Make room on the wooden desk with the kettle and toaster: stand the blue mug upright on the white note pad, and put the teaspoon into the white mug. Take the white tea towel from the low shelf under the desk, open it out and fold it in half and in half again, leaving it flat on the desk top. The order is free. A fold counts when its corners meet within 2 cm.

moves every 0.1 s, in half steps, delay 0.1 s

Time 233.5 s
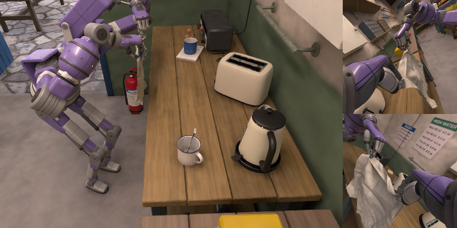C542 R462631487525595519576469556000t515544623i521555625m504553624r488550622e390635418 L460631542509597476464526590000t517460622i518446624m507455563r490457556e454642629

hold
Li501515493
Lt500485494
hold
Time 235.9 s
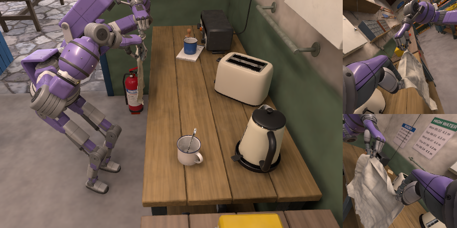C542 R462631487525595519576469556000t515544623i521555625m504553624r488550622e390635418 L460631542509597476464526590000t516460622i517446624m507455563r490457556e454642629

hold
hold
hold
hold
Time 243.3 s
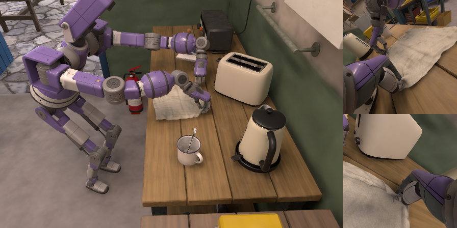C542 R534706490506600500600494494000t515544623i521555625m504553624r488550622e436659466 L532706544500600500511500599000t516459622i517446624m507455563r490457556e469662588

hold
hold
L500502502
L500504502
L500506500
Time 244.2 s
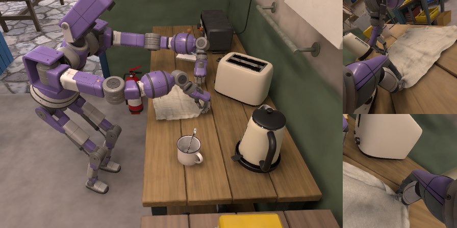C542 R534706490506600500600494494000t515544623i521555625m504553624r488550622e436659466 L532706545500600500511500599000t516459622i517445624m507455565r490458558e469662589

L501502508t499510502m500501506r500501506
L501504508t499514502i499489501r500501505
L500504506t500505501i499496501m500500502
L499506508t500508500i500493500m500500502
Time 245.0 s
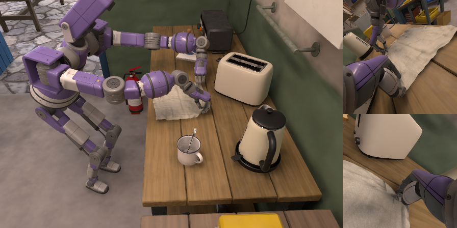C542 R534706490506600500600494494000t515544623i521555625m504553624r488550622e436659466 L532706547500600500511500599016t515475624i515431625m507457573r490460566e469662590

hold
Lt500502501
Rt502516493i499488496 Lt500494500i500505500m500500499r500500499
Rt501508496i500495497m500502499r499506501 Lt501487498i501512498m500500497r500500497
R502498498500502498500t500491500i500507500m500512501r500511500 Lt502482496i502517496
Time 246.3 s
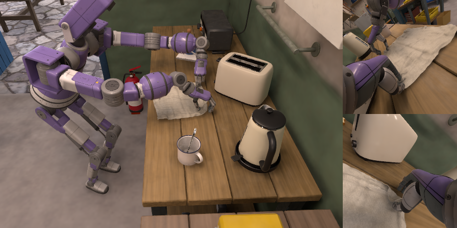C542 R536704489516599499599484494036t515521624i521573625m504572625r487572622e434660464 L532707547500600500511500599000t515464623i516441624m507456566r490459559e469662590

Lt500503501i499497501r500500503
R502500500500500498500 Lt500503501m500500503r500500503
Lt500503501i499497501m500500503r500500503
hold
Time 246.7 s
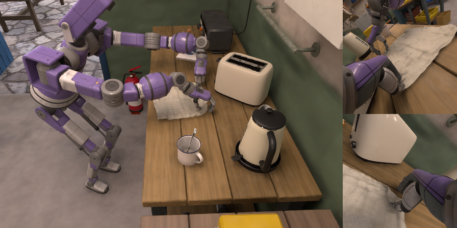C542 R537704489517598499598483494036t515521624i521573625m504572625r487573622e434660463 L532706547500600500511500599003t515466623i516439624m506457571r490459563e469662590

Lm500500502
R502496498 Lr500501501
R506492498500500498500
R510484499500500494500 Lm500500501
R512480497499500492500
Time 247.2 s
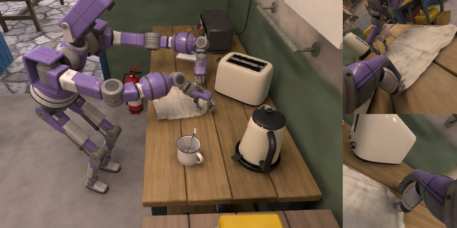C542 R537703489518598499598482494036t515521624i521573625m504572625r487573622e434659463 L532706547500600500511500599003t515466624i516439624m507457572r490460564e469662590

R512478495499500492500
R512478497499500492500 Lr500500501
R510482499500500494500
R508488499500500496500
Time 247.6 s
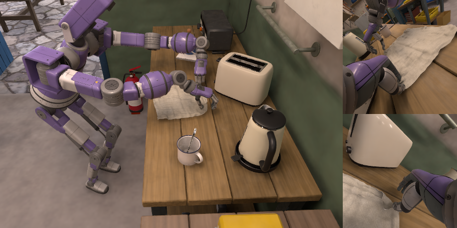C542 R540698488524597498597476494036t515521624i521573625m504572625r487573622e435658463 L532706547500600500511500599003t515466624i516439624m507457573r490460565e469662590

R506494498
Lt500502501
hold
hold
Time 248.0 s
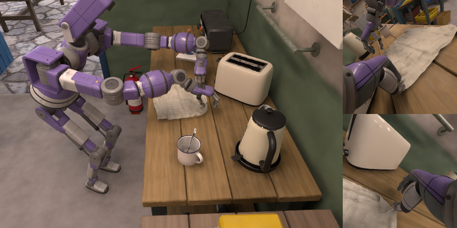C542 R541697488525597498597475494036t515521624i521573625m504572625r487573622e435658463 L532706547500600500511500599003t515466624i516439624m507457573r490460565e469662590

R494506506498502494500
R483508513499506490500e486508471
R474514518499510484500e487514467
R472514522499510482500
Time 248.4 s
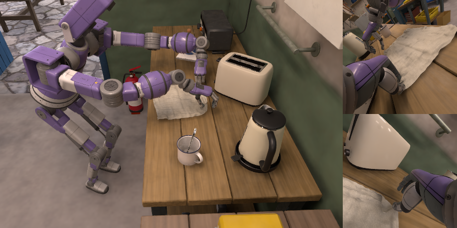C542 R539698490530595497595470491036t515521624i521573625m504572625r487573622e433660459 L532706547500600500511500599003t515466624i515438625m507457573r490460565e469662590

R478522518499508488500
R489522511498504494500
R502522502
R508520499
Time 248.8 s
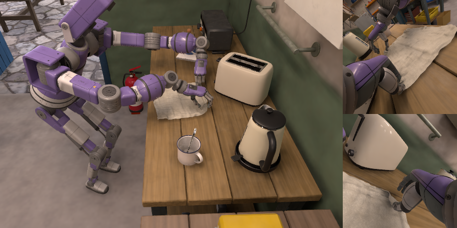C542 R535702493537593494592462487036t515521624i521573625m504572625r487573622e431664457 L532706547500600500511500599004t515466624i515438625m507457573r490460565e469662590

R519512491
R525504488
R529500486
R531500486
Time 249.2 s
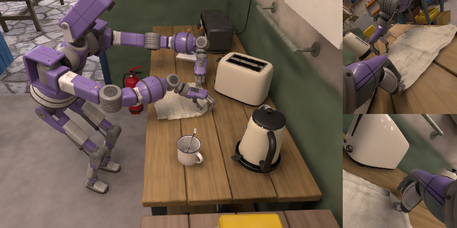C542 R539704491537593494592462487036t515521624i521573625m504572625r487573622e433664461 L532706547500600500511500599004t515466624i515438625m507457573r490460565e469662590

R531500486
R529498486
R529494486
R529490486
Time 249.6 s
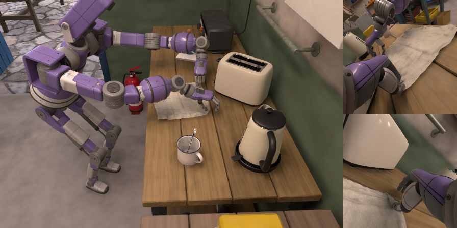C542 R545703488537593494592463487036t515521624i521573625m504572625r487573622e435663467 L532706547500600500511500599004t515466624i515438625m507457573r490460565e469662590

R527488486
R523484488
R513474493
R502466496
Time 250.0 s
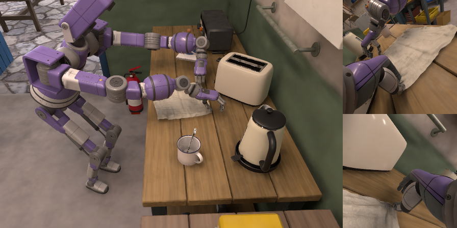C542 R550701485537593494592463487036t515521624i521573625m504572625r487573622e437661472 L532706547500600500511500599003t515466624i515438625m507457573r490460565e469662590

R496470496
R496476498
R496486500
hold
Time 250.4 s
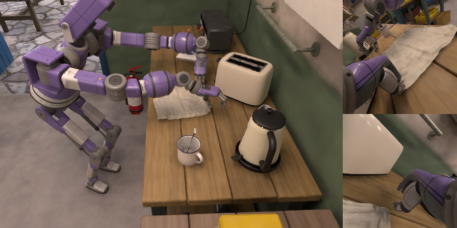C542 R550694485537593494592462487036t515521624i521573625m504572625r487573622e437658470 L532706547500600500511500599003t515466624i515438625m507457573r490460565e469662590

R500500500
hold
hold
hold
R494504506500500496500e495496482 L500506502
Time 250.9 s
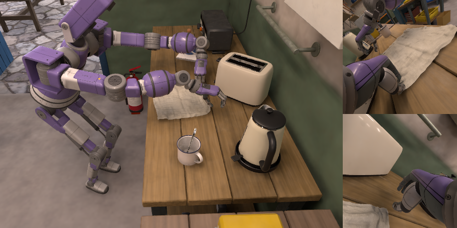C542 R549694485537593494592462487036t515521624i521573625m504572625r487573622e437658470 L532706547500600500511500599004t515466624i515438625m507457573r490460565e469662590

R485506513501500492500e491506467
R476508518499502488500e483516459 L502506504
R470510524499502486500
R472514524497500486500 L502506504
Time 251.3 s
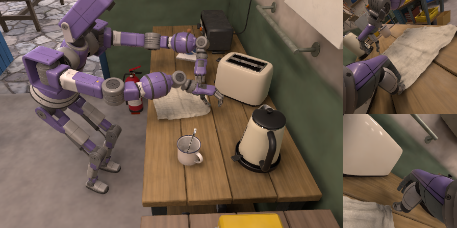C542 R545695488545589493588455487036t515521624i521573625m504572625r487573622e434660462 L532706548500600500511500599004t515466624i515437625m507457573r490460565e469662590

R478518518499500488500 L500506504
R489524511 L502506506
R498528504
R506528498
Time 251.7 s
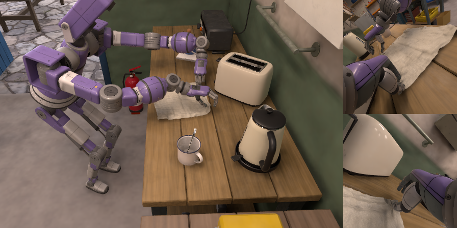C542 R542699491550587493586450487036t515521624i521573625m504572625r487573622e432664460 L533706548500600500511500599004t515466624i515437625m507457573r490460565e469662590

R510524497
R516514495 L500506502
R523506492
R525502488
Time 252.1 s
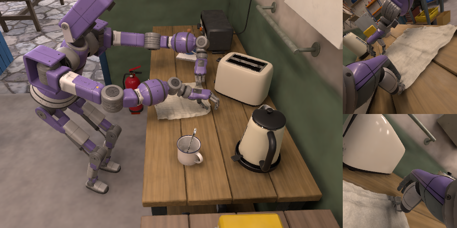C542 R546703490549587493586450487036t515521624i521573625m504572625r487573622e433666463 L533706548500600500511500599004t515466624i515437625m507457573r490460565e469662590

R525500490
R525500488
R525500490
R525500488
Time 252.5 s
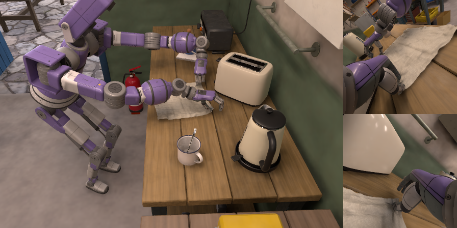C542 R551703487549587493586450487036t515521624i521573625m504572625r487573622e435665469 L533706548500600500511500599004t515466624i515437625m507457573r490460565e469662590

R523500490
R519502491
R513504493
hold
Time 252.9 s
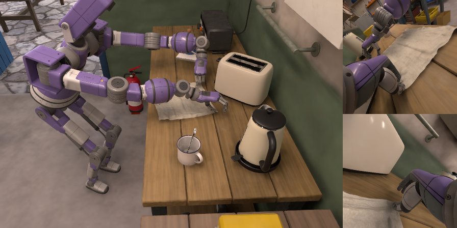C542 R554703485549587493586450487036t515521624i521573625m504572625r487573622e437664475 L533706548500600500511500599004t515466624i515437625m507457573r490460565e469662590

R504500500
R502490500
R500478500
R498466500
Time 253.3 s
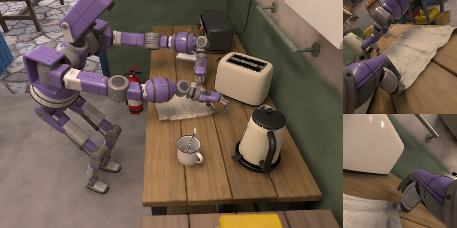C542 R555701485549587493586450487036t515521624i521573625m504572625r487573622e437663475 L533706548500600500511500599004t515466624i515437625m507457573r490460565e469662590

R498460498
R498466500
R500474500e499480490
R500486502
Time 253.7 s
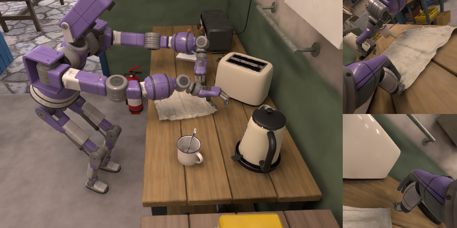C542 R554694485549587493586450487036t515521624i521573625m504572625r487573622e437660472 L533706548500600500511500599004t515466624i515437625m507457573r490460565e469662590

hold
hold
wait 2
L502506506t500504500i500499500m500500501
L501504508t500508500i500495500r500500501
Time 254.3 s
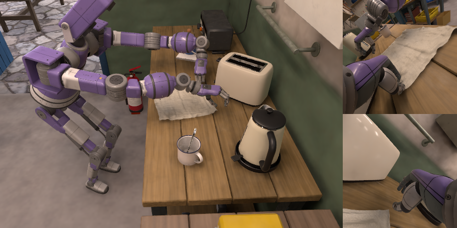C542 R554693485549587493586450487036t515521624i521573625m504572625r487573622e437659472 L533706548500600500511500599004t515466624i515437625m507457573r490460565e469662590

L501504510t500509500i500495500
L501504510t501508501i500495501
L501504508t501509501i500493501
L499504508t501509500i500494500
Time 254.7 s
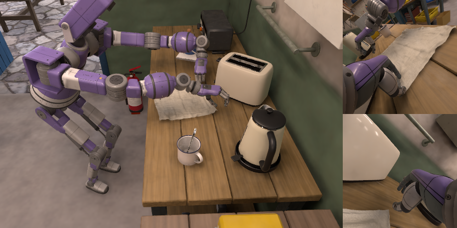C542 R554693485549587493586450487036t515521624i521573625m504572625r487573622e437659472 L533706550500600500511500599016t515475624i515431625m507457574r490460566e469662591

L500506504t500508500i500494500
Lt500507500
Lt500507501i499495501
hold
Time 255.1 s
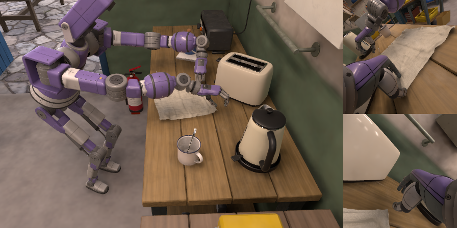C542 R554693485549587493586450487036t515521624i521573625m504572625r487573622e437659472 L533706550500600500511500599021t515478624i516429625m507457574r490460566e469662591

R496500498500498502500 L500502502t500498500i500501500r500500499
R488498495500496504500 L500496502t500491499i500507499m500500497r500500497
R477492492499490508500 L500484500t500489498i501509498
R461488489499484514500 L496470500500498500500t500491499m500500497r500500497
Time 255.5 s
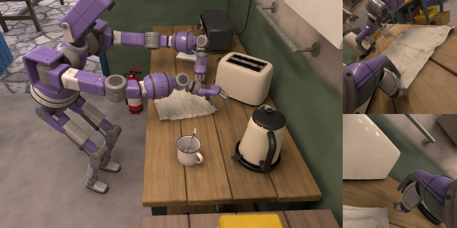C542 R552693485547588494588453490036t515521624i521573625m504572625r487573622e436658467 L533705551500600500511500599013t515473623i515433624m507457572r490460564e469661592

R447484486498482520500 L488458499498490500500t500505501i500495501m500500502r500500502
R441484485498480522500 L474454500496480500500
R439482485498478524500 L462454503496472500500
R437484485498476524500 L454454502494466500500m499500502
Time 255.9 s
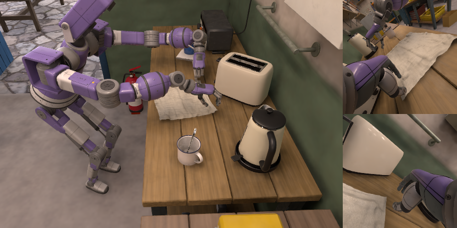C542 R541690482536593498593464501036t515521624i521573625m504572625r487573622e432655456 L529697551500600499502501600018t515476624i516430625m507457573r490460565e467663599

R437482483498476524500 L452452502494462500500
R441484485498478522500e475474460 L450452500494462500500
R441484485498478522500 L450452500492462499500
R443484487500480522500 L452456500492466499500
